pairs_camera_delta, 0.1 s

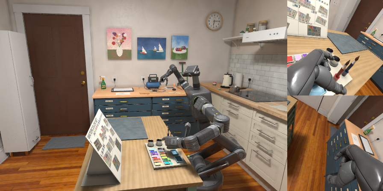R 236 -132 2045, 0 97 24, -96 -6 26, 32, tips 15 14 124, 15 79 125, 7 44 74, -10 41 66, -22 39 59. L 179 297 1137, 10 28 95, 99 5 -12, 62, tips 15 6 125, 15 -99 126, 7 -44 74, -10 -40 66, -21 -39 59. Base. Camera 632, 0 -97 -23

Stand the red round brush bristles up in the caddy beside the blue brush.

R: position x=+0 y=+0 z=+0 grip=-1 thumb thumb_x=+0 thumb_y=+0 thumb_z=+0 index index_x=+0 index_y=+0 index_z=+0 middle middle_x=+0 middle_y=+0 middle_z=-1 ring ring_x=+0 ring_y=+0 ring_z=+0 little little_x=+0 little_y=+0 little_z=+0 | L: position x=-2 y=-31 z=-17 rotation rx=+0.0 ry=+0.1 rz=+0.0 thumb thumb_x=+0 thumb_y=+0 thumb_z=+0 index index_x=+0 index_y=+0 index_z=+0 middle middle_x=+0 middle_y=+0 middle_z=-1 ring ring_x=+0 ring_y=+0 ring_z=+0 little little_x=+0 little_y=+0 little_z=+0 | base forward=+0 left=+0 turn_left=+0.0
